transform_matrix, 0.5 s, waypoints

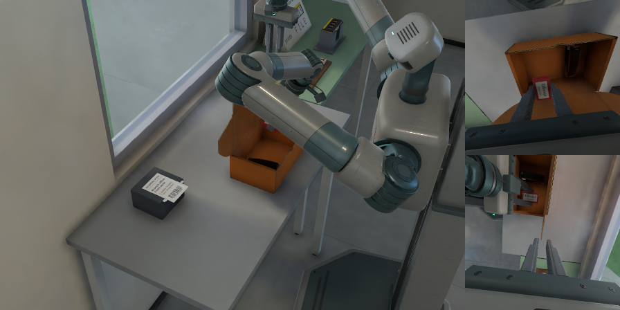R 482 -268 299, 0 0 -100, 98 -19 0, 19. L 437 -136 132, 34 -6 -94, 18 98 0, 37. Base. Camera 146 1255 1236, 22 -72 -66, -95 -30 0
right matrix: 0.192 0.981 0.002 0.482 0.981 -0.192 0.000 -0.268 0.000 0.002 -1.000 0.299; gripper: 0.019
left matrix: -0.924 0.176 0.339 0.437 0.166 0.984 -0.058 -0.136 -0.344 0.003 -0.939 0.132; gripper: 0.037
base: 0.000 0.000 0.000

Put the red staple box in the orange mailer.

right matrix: 0.192 0.981 0.001 0.482 0.981 -0.192 -0.001 -0.267 0.000 0.001 -1.000 0.299
left matrix: -0.923 0.193 0.331 0.436 0.180 0.981 -0.070 -0.137 -0.339 -0.005 -0.941 0.084; gripper: 0.032
